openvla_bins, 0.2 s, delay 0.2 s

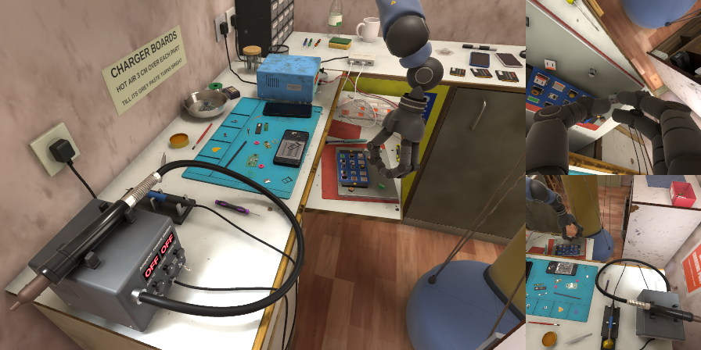R 330 -7 845, -18 87 47, 46 49 -74, 4, tips 0 -15 159, 15 13 161, -15 9 159. Base. Camera 1382, -4 -75 -66

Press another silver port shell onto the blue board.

117 115 147 126 88 91 0 128 128 128 128 128 128 128 128 128 128 128 128
